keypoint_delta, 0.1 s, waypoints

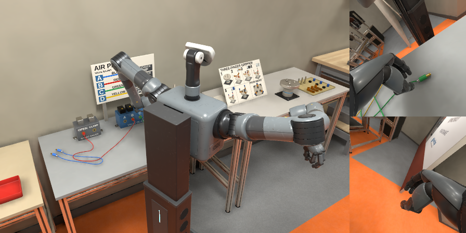R 605 821 968, 4 100 3, 45 1 -89, 30, tips 17 23 123, 26 70 124, 6 70 124, -13 40 66. L -123 1020 1452, -3 100 -1, -59 -1 81, 22, tips 17 -28 124, 25 -66 125, 6 -66 125, -13 -40 66. Base. Camera 1075, 0 52 85, 100 0 0

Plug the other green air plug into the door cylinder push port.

R500500500498500504501500496t500499500i500500500r500500500 L483520487497501503502501495t500500500i500500500m500499500r500500500 B500500500
